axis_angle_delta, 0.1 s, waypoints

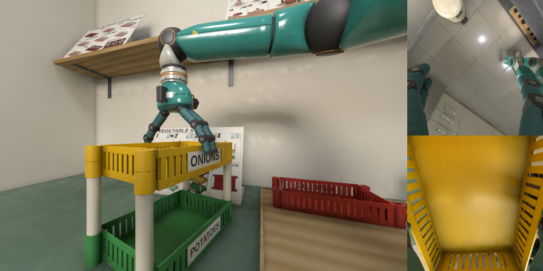R 533 -119 1055, -1 0 -100, -83 -56 1, 126, tips 0 -94 132, 12 92 135, -12 92 135. L 234 522 1116, 0 0 -100, 0 -100 0, 126, tips 0 75 145, 12 -74 147, -12 -74 147. Base. Head -24 0. Camera 189 -37 1088, 91 -41 0, -41 -91 0

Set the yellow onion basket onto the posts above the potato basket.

right position: -0.1 0.0 -0.2; rotation: -0.33 -0.84 -0.42 0.8; thumb: 0.0 0.3 0.2; index: 0.0 -0.3 0.2; middle: 0.0 -0.3 0.1
left position: 0.0 0.0 0.0
base: 0.0 0.0 0.0
head: -0.6 1.0
